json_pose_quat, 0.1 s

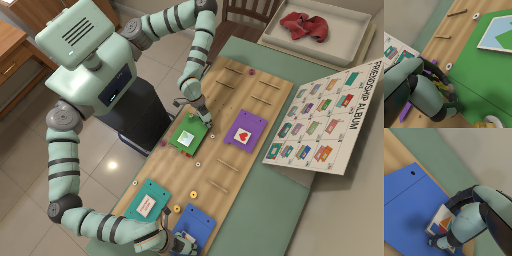R 722 -347 811, 1 0 -100, 100 1 1, 53, tips 12 5 104, 17 71 105, 3 71 105. L 547 80 812, 0 0 -100, -94 34 0, 7, tips 15 -25 91, 16 -52 91, 5 -38 53. Base. Camera 739 -164 1551, -29 24 -93, 84 53 -13
{"right": {"position": [0.722, -0.347, 0.811], "rotation": [0.002, 0.705, 0.709, 0.003], "gripper": 0.053, "thumb": [0.012, 0.005, 0.104], "index": [0.017, 0.071, 0.105], "middle": [0.003, 0.071, 0.105]}, "left": {"position": [0.547, 0.080, 0.812], "rotation": [0.000, -0.575, 0.818, 0.001], "gripper": 0.007, "thumb": [0.015, -0.025, 0.091], "index": [0.016, -0.052, 0.091], "middle": [0.005, -0.038, 0.053]}, "base": [0.000, 0.000, 0.000]}

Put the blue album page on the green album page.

{"right": {"position": [0.719, -0.343, 0.817], "rotation": [0.000, 0.705, 0.709, 0.002], "gripper": 0.036, "thumb": [0.013, 0.025, 0.102], "index": [0.017, 0.059, 0.104], "middle": [0.003, 0.065, 0.104]}, "left": {"position": [0.547, 0.080, 0.815], "rotation": [0.000, -0.575, 0.818, 0.002], "gripper": 0.011, "thumb": [0.015, -0.022, 0.092], "index": [0.016, -0.055, 0.091], "middle": [0.005, -0.038, 0.052]}}
